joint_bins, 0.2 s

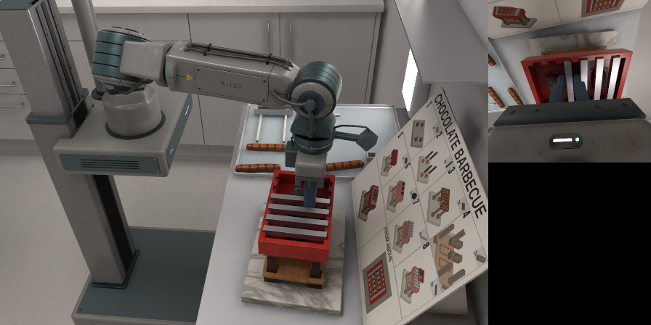R joints -109 -59 -110 67 -53 87 -7, 537 -401 1038, 0 0 -100, -8 -100 0, 18. Torso joints 523. Base. Camera 521 -1031 1637, -12 76 -63, 99 12 -5

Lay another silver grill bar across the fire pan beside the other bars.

133 138 134 147 134 126 140 41 128 128 128 128
